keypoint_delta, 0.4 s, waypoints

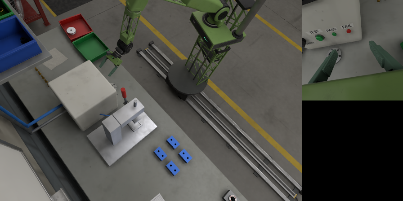R -199 1266 831, -58 57 -59, -72 0 70, 93. Base. Camera 1354, 10 90 43, 99 -11 0

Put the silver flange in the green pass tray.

R566521429515502498506502489 B500500500
